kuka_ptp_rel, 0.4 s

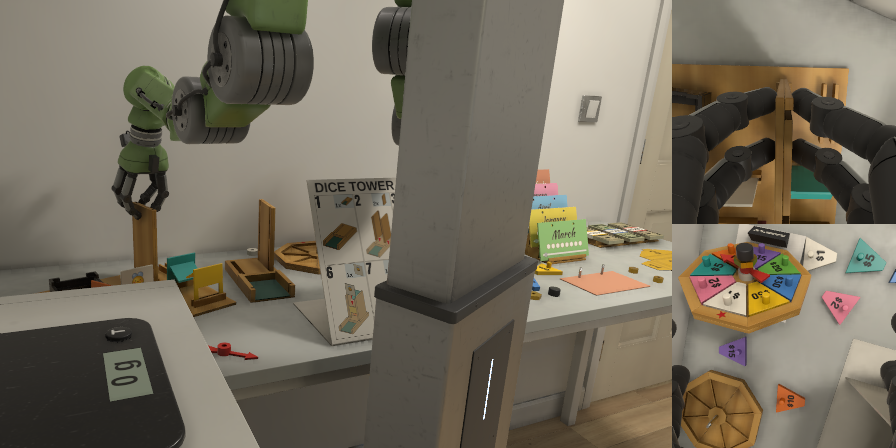R joints 74 -44 74 99 125 141 -117, 174 -530 314, 9 -33 -94, -97 18 -16, 126, tips 18 -74 147, 18 74 147, -18 74 147, -18 -74 147. L joints -18 4 49 45 145 102 -111, 596 46 160, 24 -3 -97, -11 -99 0, 6, tips 19 11 146, 18 -11 146, -18 -11 147, -18 11 146. Torso joints 847. Base. Camera -418 687 460, 59 -77 -26, -78 -62 6

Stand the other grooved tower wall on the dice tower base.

R: PTP_REL {A1 0.09, A2 -0.01, A3 -0.01, A4 0.01, A5 0.06, A6 -0.01, A7 -0.06}
L: PTP_REL {A1 -0.09, A2 -0.30, A3 1.20, A4 0.28, A5 -0.76, A6 1.58, A7 -0.70}
L: GRIP(0.0)
L: SET_thumb({thumb_x 0.0, thumb_y -21.8, thumb_z -18.0})
L: SET_index({index_x 0.0, index_y 28.0, index_z -28.4})
L: SET_middle({middle_x 0.0, middle_y 28.1, middle_z -28.4})
L: SET_ring({ring_x 0.0, ring_y -29.2, ring_z -26.4})
